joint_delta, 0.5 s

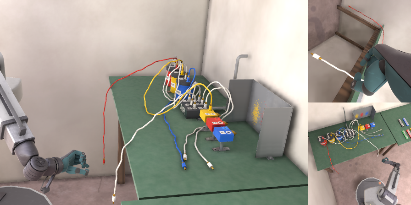R joints 39 60 63 74 -86 156, 560 -140 735, 92 27 -28, -31 95 -9, 7, tips 17 29 104, 18 67 105, 6 36 87, -8 31 78, -18 32 70. Torso joints 586. Base. Camera 928 -1283 1518, -10 92 -38, 99 13 5

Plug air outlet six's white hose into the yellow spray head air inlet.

R500506496500499506499t500500500i501500499m500500500r500500500l501500500 T446 B500500500
